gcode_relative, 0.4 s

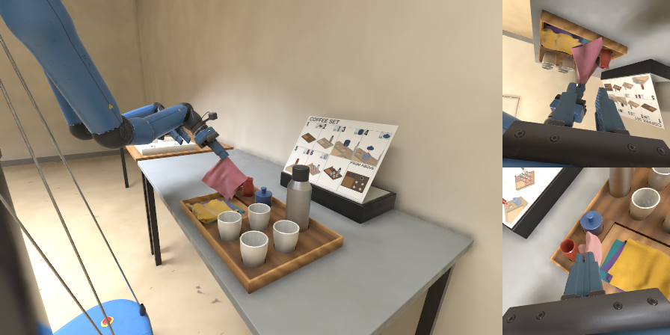R 572 -37 1000, 51 -49 -71, -74 -67 -6, 2. L 488 188 1030, 30 -80 -52, 94 35 1, 30. Base. Camera 172 -850 1233, 52 80 -30, 84 -54 2

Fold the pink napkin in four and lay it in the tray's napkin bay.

T1 G91 G1 X-19.5 Y-19.0 Z-5.3 A3.1 B-4.0 C0.0 S0.8
